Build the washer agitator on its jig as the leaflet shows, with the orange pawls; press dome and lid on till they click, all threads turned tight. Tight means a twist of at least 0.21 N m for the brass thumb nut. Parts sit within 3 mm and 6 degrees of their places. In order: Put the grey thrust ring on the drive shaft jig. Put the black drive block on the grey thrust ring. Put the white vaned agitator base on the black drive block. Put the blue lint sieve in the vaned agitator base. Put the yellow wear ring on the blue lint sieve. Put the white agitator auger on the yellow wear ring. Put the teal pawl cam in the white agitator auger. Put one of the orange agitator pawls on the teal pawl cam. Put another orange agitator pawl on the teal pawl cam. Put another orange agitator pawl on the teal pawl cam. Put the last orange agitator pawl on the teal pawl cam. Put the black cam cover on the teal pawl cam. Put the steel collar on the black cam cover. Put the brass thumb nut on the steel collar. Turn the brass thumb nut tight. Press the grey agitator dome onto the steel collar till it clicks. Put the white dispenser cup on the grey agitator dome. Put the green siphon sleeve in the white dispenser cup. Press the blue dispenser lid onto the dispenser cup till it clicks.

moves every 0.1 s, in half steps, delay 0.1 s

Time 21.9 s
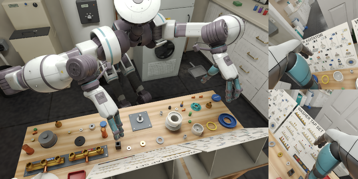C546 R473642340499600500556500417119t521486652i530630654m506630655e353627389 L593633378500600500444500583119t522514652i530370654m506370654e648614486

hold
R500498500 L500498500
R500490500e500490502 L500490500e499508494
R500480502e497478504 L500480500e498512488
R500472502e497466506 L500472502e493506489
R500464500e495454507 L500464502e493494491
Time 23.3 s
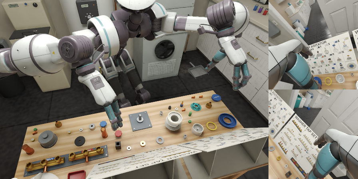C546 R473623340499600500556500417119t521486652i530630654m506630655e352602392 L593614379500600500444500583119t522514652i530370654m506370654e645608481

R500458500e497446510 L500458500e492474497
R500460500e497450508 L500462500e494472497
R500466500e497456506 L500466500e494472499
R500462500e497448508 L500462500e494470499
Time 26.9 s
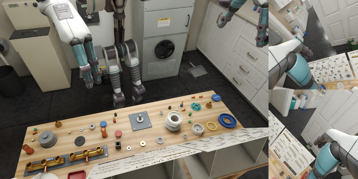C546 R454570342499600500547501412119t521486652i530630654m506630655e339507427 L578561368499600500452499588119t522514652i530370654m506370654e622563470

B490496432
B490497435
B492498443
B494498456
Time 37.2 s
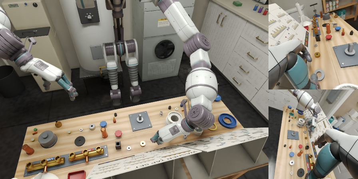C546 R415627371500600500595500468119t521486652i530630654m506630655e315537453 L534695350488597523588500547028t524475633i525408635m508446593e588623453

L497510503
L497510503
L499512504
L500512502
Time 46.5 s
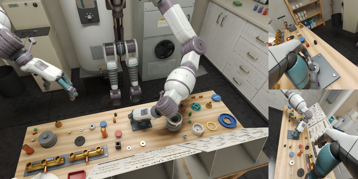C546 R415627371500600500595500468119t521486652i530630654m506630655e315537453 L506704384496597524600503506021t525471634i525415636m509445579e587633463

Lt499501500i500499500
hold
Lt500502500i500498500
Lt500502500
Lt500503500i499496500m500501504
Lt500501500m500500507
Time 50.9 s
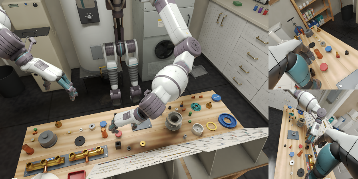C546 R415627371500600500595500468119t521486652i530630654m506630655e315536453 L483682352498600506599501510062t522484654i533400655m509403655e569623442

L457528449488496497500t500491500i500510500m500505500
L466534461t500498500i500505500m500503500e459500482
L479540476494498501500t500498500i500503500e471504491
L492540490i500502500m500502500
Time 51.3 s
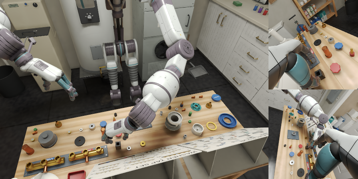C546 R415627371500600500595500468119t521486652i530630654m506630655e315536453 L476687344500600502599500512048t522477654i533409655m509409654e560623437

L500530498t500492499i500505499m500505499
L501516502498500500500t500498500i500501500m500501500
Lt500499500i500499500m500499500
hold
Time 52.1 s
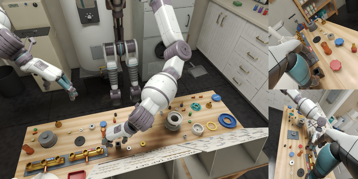C546 R415627371500600500595500468119t521486652i530630654m506630655e315536453 L476694343500600500599500512044t521474653i533410655m509410654e557625438

L500526500
L500526500
L500524500
L500514500
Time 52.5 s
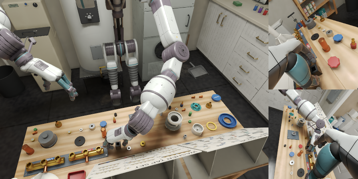C546 R415627371500600500595500468119t521486652i530630654m506630655e315536453 L476700343500600501599500512044t521474653i533410655m509410654e555626438

hold
hold
Lt500496500i500504500m500503500
Lt500494500i500505500m500505500
Li500505500
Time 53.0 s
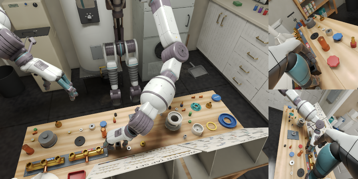C546 R415627371500600500595500468119t521486652i530630654m506630655e315536453 L476701343500600500599500512041t522472653i533412655m509411654e554627438

Lt500495500i500505500m500505500
Lt500495500i500505500m500505500
Li500505500m500505500
Lt500496500i500505500m500505500
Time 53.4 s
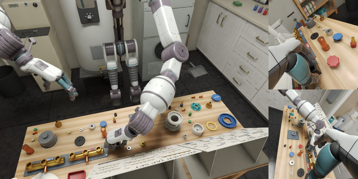C546 R415627371500600500595500468119t521486652i530630654m506630655e315536453 L476701343500600500599500512027t522465654i533419655m509418654e554627438

Lt499500500i500501500m500505500
Lt500496499i500502499m500501499
Lt501489497i500505498m500503498
Lt501482495i499508498m500505497
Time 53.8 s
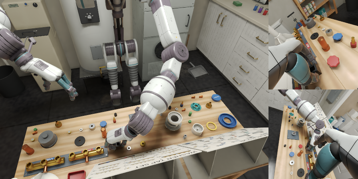C546 R415627371500600500595500468119t521486652i530630654m506630655e315536453 L476701343500600500599500512025t522465653i534420654m509420654e554627438

Lt501482495i499508498m499507497
Li499509498m499508497
Lt502483495
hold
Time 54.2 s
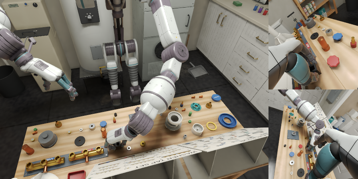C546 R415627371500600500595500468119t521486652i530630654m506630655e315536453 L476701343500600500599500512023t521463653i534421655m509420654e554627438

hold
L500488500
L502474500
L505464503
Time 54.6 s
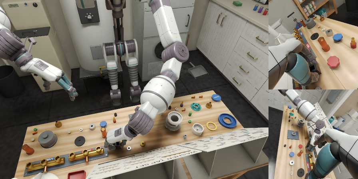C546 R415627371500600500595500468119t521486652i530630654m506630655e315536453 L476699343500600500599500512023t521463653i534421655m509420654e554627438

L509462513500498500500
L519456531
L534452549500498500500e577498531
L547452563500496500500e591498542
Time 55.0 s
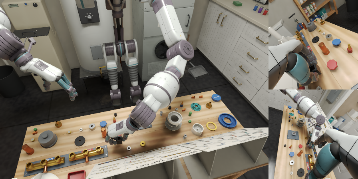C546 R415627370500600500595499468119t521486652i530630654m506630655e315536453 L479690347501600500599499513023t521463653i534421655m509420654e562626440

L553454570502494500500e592498553
L554456575501494502500
L556458577501494502500
L555464579502494500500
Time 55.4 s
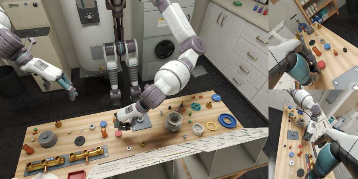C546 R415627371501600500595499468119t521486652i530630654m506630655e315537453 L492680364500600499598500518023t521463653i534421655m509420654e586625454

L556468577502494500500
L556474577504494501500
L553486572504496501500
L537510550
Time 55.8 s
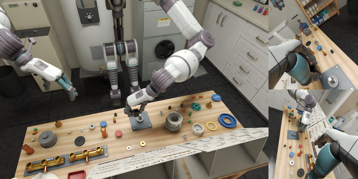C546 R415627371501600500595499468119t521486652i530630654m506630655e315537453 L503674380500600499598500522023t521463653i534421655m509420654e601624468

L520532527502498500500
L506538510
L501532502
L500518500
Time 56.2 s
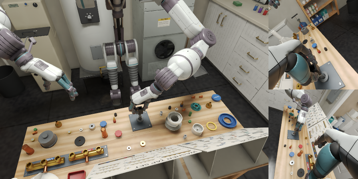C546 R415627371500600500595500468119t521486652i530630654m506630655e315537453 L506680384500600500597500523023t521463653i534421655m509420654e603626473

L500506500
hold
hold
Lt503483495i498510497
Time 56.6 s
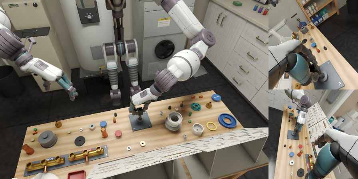C546 R415627371500600500595500468119t521486652i530630654m506630655e315536453 L506682384500600500597500523023t521463653i534421655m509420654e602626473

L500504498502498500500
L501508496504496501500
L503510497504496501500
L502510499502496500500e500498498
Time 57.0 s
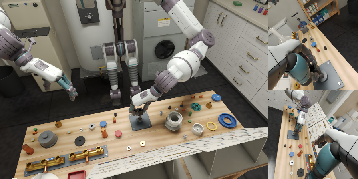C546 R415627371500600500595500468119t521486652i530630654m506630655e315536453 L506683384500600502597500525023t522463653i533420655m509420654e602627473

L500512500502498500500
L500512500
L500512500
L502510500500498500500
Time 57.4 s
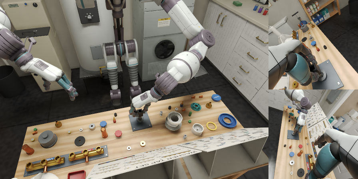C546 R415627371500600500595500468119t521486652i530630654m506630655e315536453 L506686384499600503597500526023t522463653i533420655m509420654e602627473

L500510500
L500512500
L500512500
L500512500
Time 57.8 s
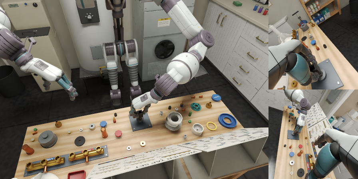C546 R415627371500600500595500468119t521486652i530630654m506630655e315536453 L506688384499600503596500526023t522463653i533420655m509420654e601628473

L500510500
L500510500
L500510500
L500512500
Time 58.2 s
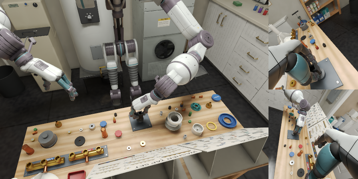C546 R415627371500600500595500468119t521486652i530630654m506630655e315536453 L506690384499600503596500526023t522463653i533420655m509420654e601629474

L500512500
L500510500
L500510500
L500510500
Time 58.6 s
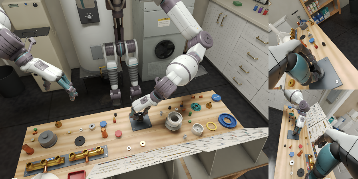C546 R415627371500600500595500468119t521486652i530630654m506630655e315536453 L506693384499600503596500526023t522463653i533420655m509420654e600630474

L500510500
L500510500
hold
L500500500
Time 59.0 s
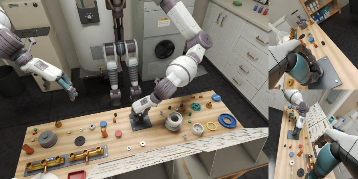C546 R415627371500600500595500468119t521486652i530630654m506630655e315536453 L506694384499600503596500526023t522463653i533421655m509420654e600630474

hold
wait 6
R498500500
R494498499500502500500
R492498498
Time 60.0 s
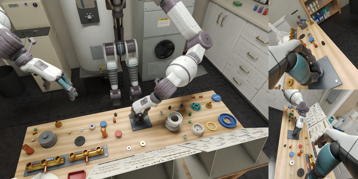C546 R414627370500600500595500468119t521486652i530630654m506630655e315537453 L506694384499600503596500526023t522463653i533421655m509420654e600630474

R488498497500504502500
R484498496500504502500
R482496496500506502500e496502509
R481496495500506502500e495498511
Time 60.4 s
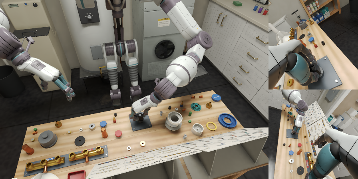C546 R412627370500600500594500465119t521486652i530630654m506630655e314538455 L506694384499600503596500526023t522463653i533421655m509420654e600630474

R479496495500508502500
R475494494501508502500
R473496493501510502500e490508518
R471496493500510502500e492510517
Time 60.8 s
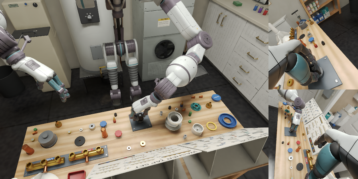C546 R407625369498600500592502460119t521486652i530630654m506630655e312539458 L506694384499600503596500526023t522463653i533421655m509420654e600630474

R471496493500510502500e489512520
R471496493500512502500e489514520
R471496493501512502500e489516520
R471496493501512502500e490518518
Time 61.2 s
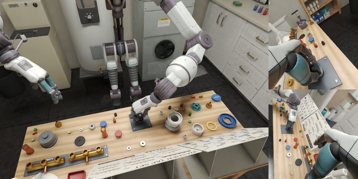C546 R399624367497600500587503451119t521486652i530630654m506630655e309543463 L506694384499600503596500526023t522463653i533421655m509420654e600630474

R473500494502512500500e490520518 Lt502484496m500507498
R473500492500514500500e490524518
R475500492500514502500e492526517
R478500491500514502500e491526512
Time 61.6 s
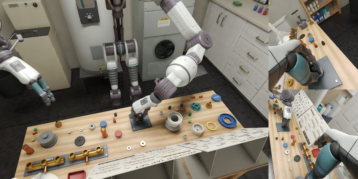C546 R394624366497600501583503444119t521486652i530630654m506630655e308547466 L506694384499600503596500526023t522464653i533421655m509420654e600630474

R480502491502514500500e495528511
R482502490502514500500e496532509
R486502489500514500500e496532507
R488504489500514500500e499532506
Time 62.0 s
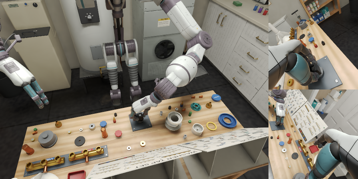C546 R390625363497600502575504434119t521486652i530630654m506630655e306555469 L506694384499600503596500526023t522464653i533421654m509420654e600630474

R493504488502512499500e501534504
R495504485502512499500e504536499
R500504482500512500500e505538495
R505498481500512500500e503536495
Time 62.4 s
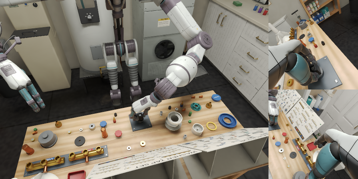C546 R388625361498600504569504428119t521486652i530630654m506630655e307562469 L506694384499600503596500526023t522464653i533421654m509420654e600631474

R507504481500512500500e507540489
R510512482500512498500e507536487
R511498478498510500500e507526487
R515500481500510500500e510530482
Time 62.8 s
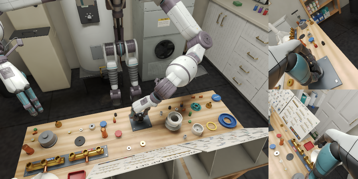C546 R390626357499600504563503423119t521486652i530630654m506630655e308568467 L506694384499600503596500526023t522464653i533421654m509420654e600630474

R517498479500510500500e511528480
R519496480500508500500e511524478
R520494478498508500500e511522478
R520494478498508500500e511520480
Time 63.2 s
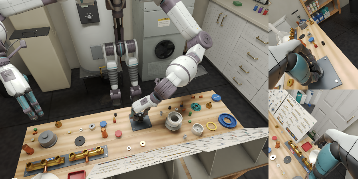C546 R394625353500600504558503419119t521486652i530630654m506630655e310574463 L506694384499600503596500526023t522464653i533421654m509420654e600630474

R521494480498508500500e514516477
R523492481498506500500e514514477
R521494480498506500500e514512477
R521492480498506500500e514510477
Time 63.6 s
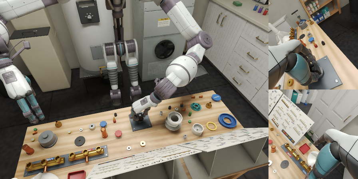C546 R399624348501600503553502415119t521486652i530630654m506630655e314579457 L506694384499600503596500526023t522464653i533421654m509420654e600630474

R521490482498506501500e511508478
R518490484498504501500e511508478
R518492486498504500500e511506480
R516490485e510504484
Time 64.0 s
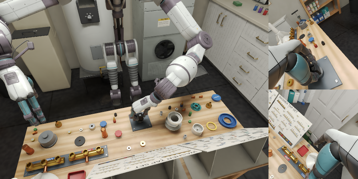C546 R402622344500600502550501413119t521486652i530630654m506630655e316580453 L506694384499600503596500526023t522464653i533421654m509420654e600631474

R513490487498502501500e510502484
R513494491498502501500e507502487
R512496493e507502489
R510494494498502500500
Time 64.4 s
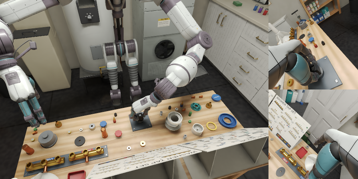C546 R405621342500600501548501412119t521486652i530630654m506630655e318581450 L506694384499600503596500526023t522464653i533421654m509420654e600630474

R505494495
R503500497500502500500
hold
hold
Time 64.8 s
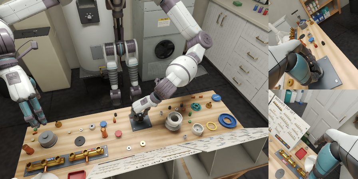C546 R406620341500600500547500412119t521486652i530630654m506630655e319581448 L506694384499600503596500526023t522464653i533421654m509420654e599630474

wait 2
Ri501500500
Ri502500500m501500500
Ri503500500m502500500
Rm503500500
hold
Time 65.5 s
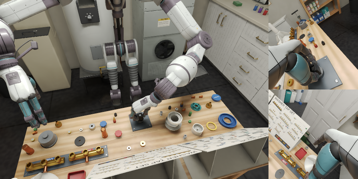C546 R406620341500600500547500412119t521486652i532629654m507630655e319581448 L506694384499600503596500526023t522464653i533421654m509420654e600630474

Ri501500500
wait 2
Lt501489497i499506498m500504498
Lt500497500i500501500m500501500
Lt500501500i500499500m500499500
hold
Lt500501500i500499500m500499500
Li500499500m500499500
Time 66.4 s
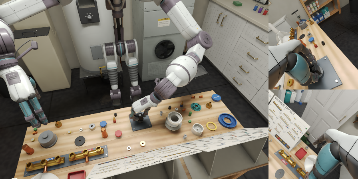C546 R406620341500600500547500412119t521486652i534629654m509630655e319581448 L506694384499600503596500526027t522466653i533419655m509418654e600630474

Lt500504500i500496500m500496500
Lt500506500i500494500m500494500
hold
Lt500503500
hold
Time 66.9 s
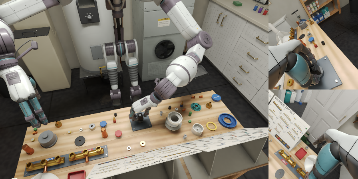C546 R406620341500600500547500412119t521486652i534629654m509630655e319581448 L506694384499600503596500526039t521472653i534413655m509413654e600630474

hold
R499498498t500502501i500495501m500498500 L500494500
R497490487500502500500t500505501i500491501m500494500 L500478500
R492484471500506500500t500509501i500489500m500491500 L500460498
R486492447500510500500t500511501i500490500m500489500 L500446498
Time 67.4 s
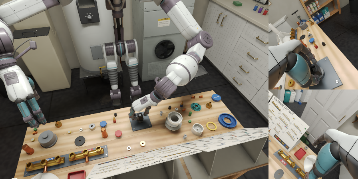C546 R405618338500600500545500411112t521490653i533620655m509625654e320582446 L506690384499600503596500526039t521472653i534413655m509412654e600629474

R481506426500516500500t500512501i500490500m500489500 L506438499
R476514410500522500500i500490500m500489500 L516434502
R474520403500526500500i500489500m500489500 L533430508500496500500
R474524403500530502500t500501498i500489500m500489500 L557428518500490500500
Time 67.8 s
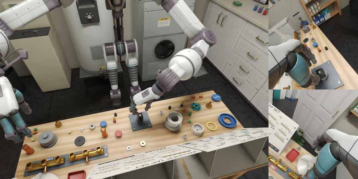C546 R400620320501600501532501405086t522503654i533607655m509611654e328589437 L509676384499600502596500528039t521472653i534413655m509412654e605623474

R475526406498530501500t500504499i500495500m500489500e547522450 L578432527500488500500
R477528408497530503500t500508499i500495500m500495500e549518450 L587434531500486500500
R475534408497530503500t500510500i500497500m500495500e553518451 L589438533502484500500
R475538408498526501500t500511500m500496500 L590438530500482500500
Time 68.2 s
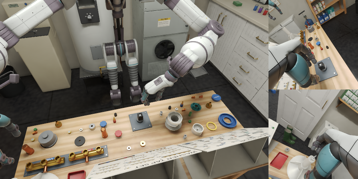C546 R395626300501600501510501401070t522510653i533600655m509602655e339593426 L527661390500600502593500538039t521472653i534413655m509412654e619614486

R475546416498522501500t500505500i500497500 L589442532500480500500
R482552438497516503500t500499500i500499500m500499500 L589442532500480500500e555440571
R489554460497512503500t499500500 L591440532500480500500
R496556483t500503500i500499500m500498500 L593442532500480500500
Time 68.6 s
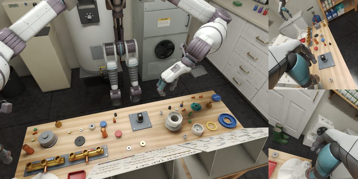C546 R391635287501600501499501400063t522514653i533598655m509598655e348596419 L544650396499600501587500549039t521472653i534413655m509412654e628606498

R499556496t501516498i500493499m500493498 L593446534502480500500
R500546500t500502500i500501500m501500500 L593446532500482498500
R500532500t500499500i500502500m500502500 L593446532500482498500
Rm500504501 L593450532500484500500
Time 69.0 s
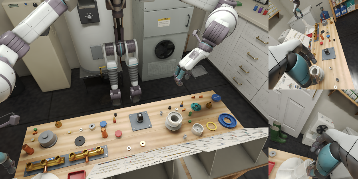C546 R390646286500600501497501400056t522520653i533597654m509597654e351600419 L566636404500600500578500563039t521472653i534413655m509412654e639588518

R500506500 L593454531500486500500
Rt500499500 L590460530500488500500
L578470525502490500500
L557484518502494500500
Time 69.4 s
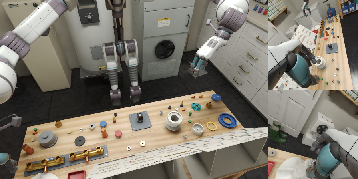C546 R390647286500600500497500400059t521518653i533598654m509598654e351601419 L583628410500600500572501569039t521472653i534413655m509412654e642578530

L535496510500496498500
L516500504500498498500
hold
hold
